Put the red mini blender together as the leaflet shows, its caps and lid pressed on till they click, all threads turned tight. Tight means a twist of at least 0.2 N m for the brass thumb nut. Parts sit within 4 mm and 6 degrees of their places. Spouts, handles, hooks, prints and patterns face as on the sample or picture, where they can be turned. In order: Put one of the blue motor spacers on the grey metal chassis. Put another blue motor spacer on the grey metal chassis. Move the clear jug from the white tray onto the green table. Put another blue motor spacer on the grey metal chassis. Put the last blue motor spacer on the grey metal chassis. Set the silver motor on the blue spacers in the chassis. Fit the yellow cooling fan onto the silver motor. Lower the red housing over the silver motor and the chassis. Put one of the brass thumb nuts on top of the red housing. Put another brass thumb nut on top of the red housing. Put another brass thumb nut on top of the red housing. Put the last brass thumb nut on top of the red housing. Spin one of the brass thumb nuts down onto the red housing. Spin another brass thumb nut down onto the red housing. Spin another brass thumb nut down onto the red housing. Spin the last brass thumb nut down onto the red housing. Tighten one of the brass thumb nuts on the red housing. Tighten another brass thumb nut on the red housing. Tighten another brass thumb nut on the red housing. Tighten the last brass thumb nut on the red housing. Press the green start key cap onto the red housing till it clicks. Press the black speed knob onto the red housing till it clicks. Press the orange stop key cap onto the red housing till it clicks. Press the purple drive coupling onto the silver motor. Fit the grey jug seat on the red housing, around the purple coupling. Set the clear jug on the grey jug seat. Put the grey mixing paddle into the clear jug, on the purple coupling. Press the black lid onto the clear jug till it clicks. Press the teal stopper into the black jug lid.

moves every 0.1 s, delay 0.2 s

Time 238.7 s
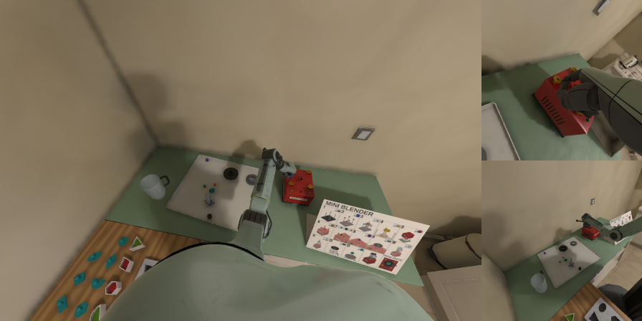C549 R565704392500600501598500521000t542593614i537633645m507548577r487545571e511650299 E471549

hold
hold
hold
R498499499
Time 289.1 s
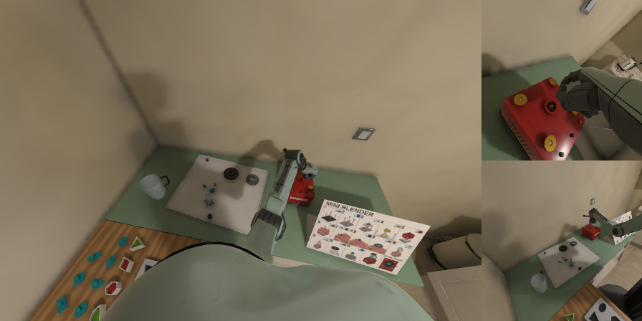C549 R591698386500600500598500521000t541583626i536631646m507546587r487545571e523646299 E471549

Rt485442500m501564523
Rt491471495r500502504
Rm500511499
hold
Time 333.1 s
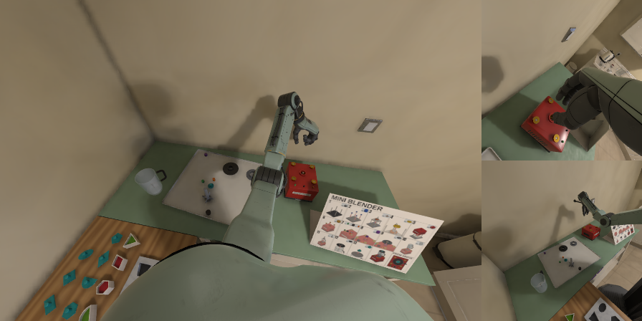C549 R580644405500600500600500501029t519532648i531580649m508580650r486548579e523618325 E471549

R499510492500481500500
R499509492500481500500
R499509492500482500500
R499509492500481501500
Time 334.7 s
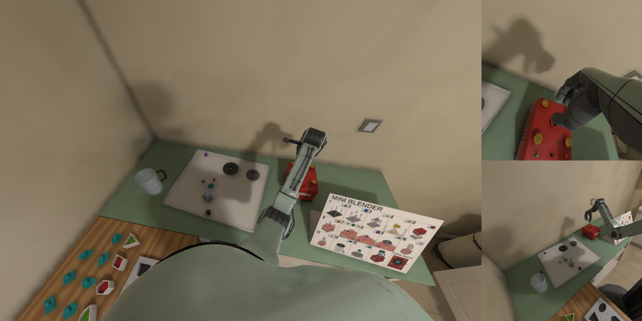C549 R578660393500600500542500591031t520531648i531581649m508582650r486548579e530643299 E471549

R499508493500481501500
R499509493500482500500
R499509493500482500500
R499509493500481501500
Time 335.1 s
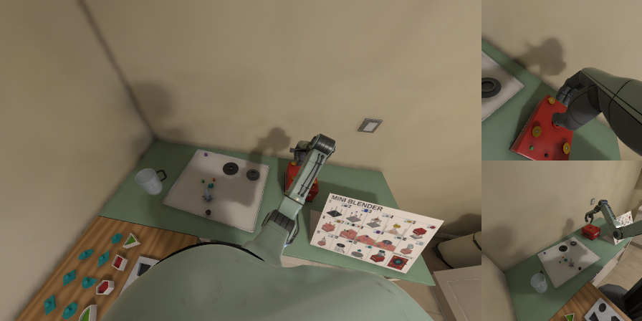C549 R577664390500600500514500599031t520531648i531581649m508582650r486548579e533644296 E471549

R499509492500481501500
R499509492500482500500
R499509493500482500500
R499509493500481501500
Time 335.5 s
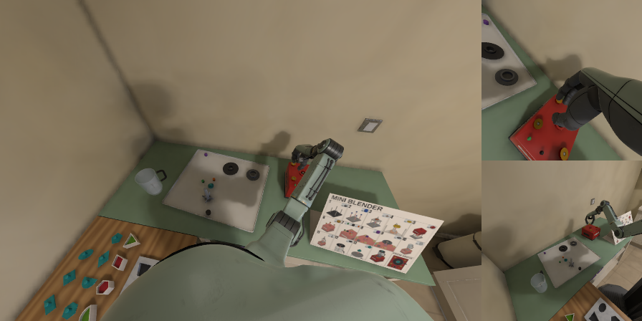C549 R577668387500600500486500599031t520531648i531581649m508582650r486548579e537643295 E471549

R499509493500481501500
R499509493500482500500
R499509492500482500500
R499509492500481500500
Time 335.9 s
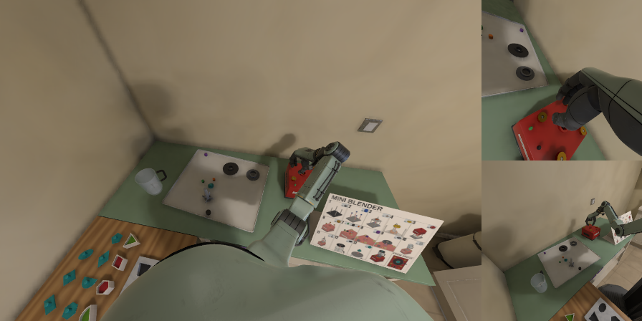C549 R576672383500600500458500591031t520531648i531581649m508582650r486548579e541640295 E471549

R499509493500481500500
R499509494500483500500
R499513495499488500500
R499516497499492500500
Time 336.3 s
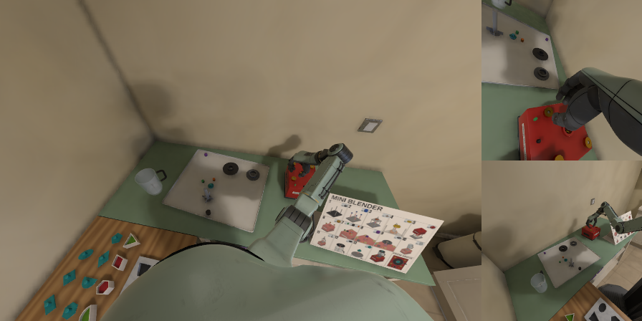C549 R576677380500600501434500575031t520531648i531581649m508582650r486548579e544636298 E471549

R499511499
hold
hold
hold
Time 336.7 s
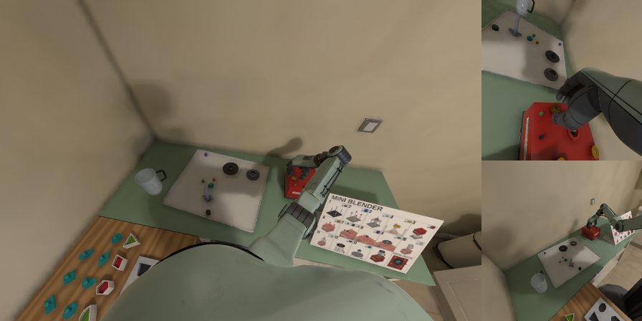C549 R576682379500600500424500565031t520531648i531581649m508582650r486548579e546634299 E471549

R500507499
R500513498501500500500
R499515498
R499513499
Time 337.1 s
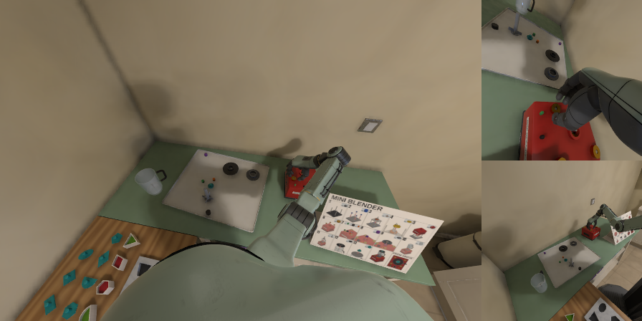C549 R576684379500600500424500565031t520531648i531581649m508582650r486548579e546634299 E471549

R500507500
hold
hold
hold
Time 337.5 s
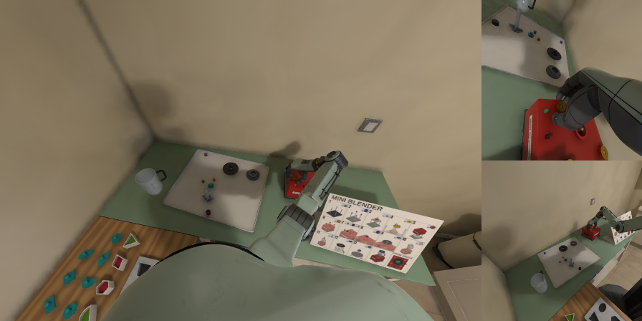C549 R576689378500600500424500565031t520531648i531581649m508582650r486548579e545635298 E471549

Rt500503500i500498500m500497500
Rt500507500i500494500m500493500
Rt500509500i500491500m500490500
Rt500510500i500490500m500495500
Rt500503499i499499500m500498499
Rt502516494i498494497m500492495r500501497
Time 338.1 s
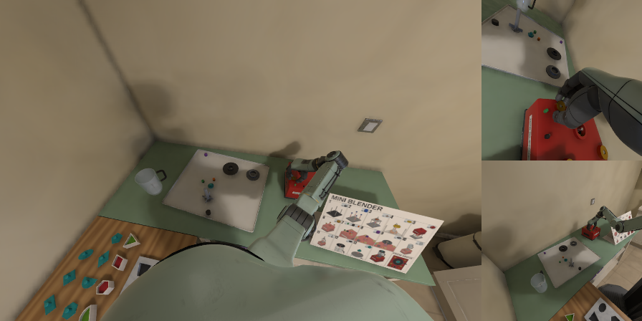C549 R576689378500600501424499565020t520537648i531576650m508576650r486548579e545635298 E471549

Rt503528488i497488494m499486492r500500496
R500500500t504531487i497485494m499484492
Rt503531487i497484494m500484493r500500497
Rt502530488m500484494r500500497
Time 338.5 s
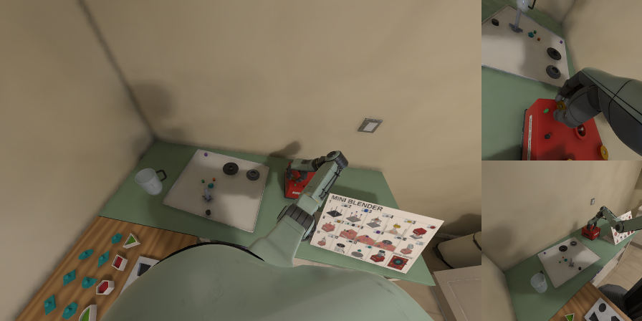C549 R576689378500600500424500565016t520539648i531575649m508575649r486549577e545635298 E471549

R499499500500507500500r500500497
R499499500500521500500r500501497
R499499500500532500500r500501497
R499499500500536500500
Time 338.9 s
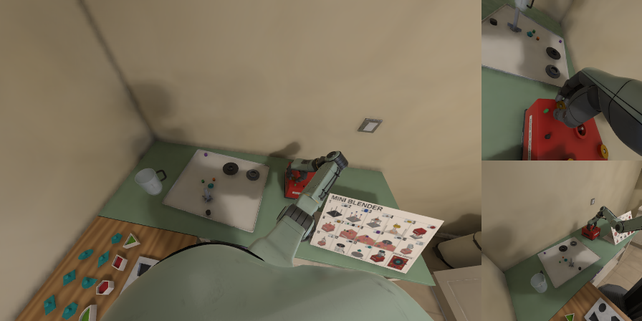C549 R576689378500600500427500568015t521540648i531575649m507574649r486548573e544636297 E471549

R499499500500537500500r500501497
R499499500500538500500
R499499500500534500500
R499499500500520499500t501530488i498484495m500485493r500502499
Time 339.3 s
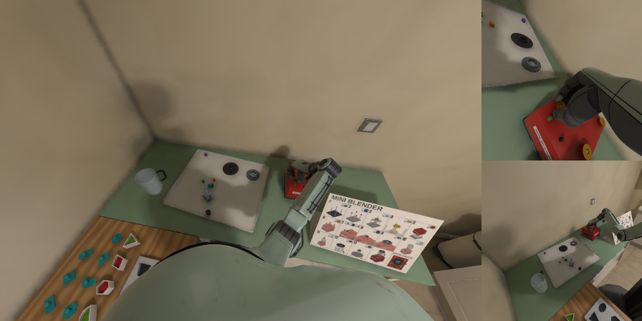C549 R575689378500600500471500596015t521540648i531575649m507573649r486550570e534649287 E471549

hold
R500499500500500500500
R500499500
R500499500500503500500
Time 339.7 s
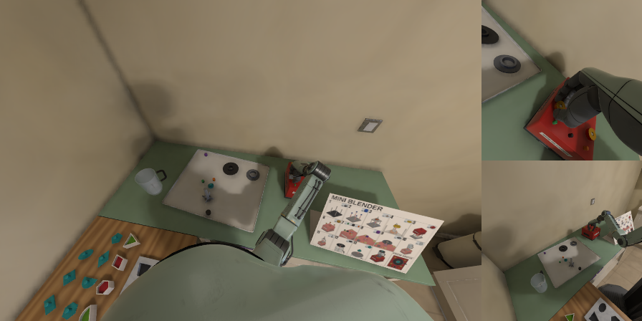C549 R575689378500600500503500600015t521540648i531574649m507573649r486552568e528654283 E471549

R499499500500516500500
R499499500500529500500
R499499500500534500500
R499499500500534500500
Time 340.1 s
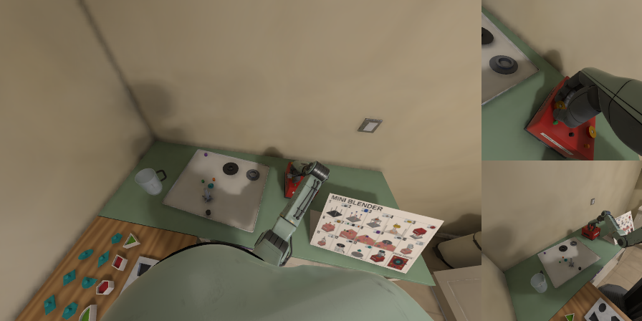C549 R575689378500600500514500599015t521540648i532574649m508573649r486552567e526655282 E471549

R499499501500525500500
R500499500500511499500
R500499500
hold
